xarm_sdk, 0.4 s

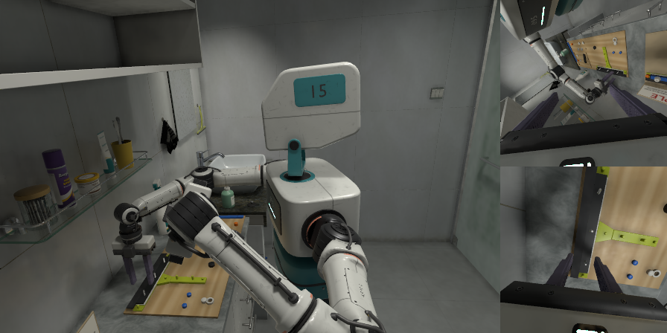R 598 -115 70, -1 0 -100, -97 23 1, 53. L 382 168 425, 16 -86 -48, 38 51 -77, 128. Base. Camera 296 804 765, -11 -94 -33, -99 13 -7
right.set_servo_cartesian([598.3, -114.5, 70.2, 179.3, 0.1, -103.2])
right.set_gripper_position(351)
left.set_servo_cartesian([382.4, 168.4, 425.4, -122.1, 24.2, 176.1])
left.set_gripper_position(850)
base.move(0.0, 0.0, 0.0)

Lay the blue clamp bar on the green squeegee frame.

right.set_servo_cartesian([556.3, -180.8, 86.2, 179.6, 0.1, -91.0])
right.set_gripper_position(233)
left.set_servo_cartesian([382.4, 168.0, 425.5, -122.1, 24.2, 176.1])
base.move(0.0, -0.1, 0.0)
